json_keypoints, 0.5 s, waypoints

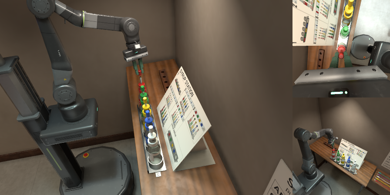R 460 -38 284, 5 -19 -98, -97 -25 0, 16. Base. Camera 425 -963 892, 4 76 -65, 98 -15 -11
{"arm": {"points": [453.7, -14.9, 401.7, 477.1, -33.4, 284.1, 442.1, -42.4, 284.1]}, "base": [0.0, 0.0, 0.000]}

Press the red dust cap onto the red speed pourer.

{"arm": {"points": [453.7, -15.2, 388.8, 469.5, -35.8, 271.2, 450.0, -40.8, 271.2]}}
